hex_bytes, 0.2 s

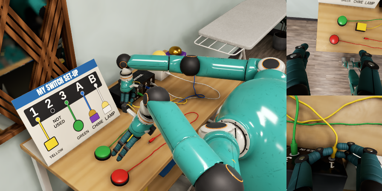R -72 910 1156, 9 99 -9, -43 -4 -90, 5, tips 0 -11 130, 12 13 130, -12 9 131. L -43 701 692, -32 92 23, 60 1 80, 126, tips 0 75 145, 12 -74 147, -12 -74 147. Base. Camera 1725, -1 60 80, 100 1 0

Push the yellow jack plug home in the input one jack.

7FB805801819782868EC58007E5804800826800800836803800800800800800800000800800800800800800800800800800800800
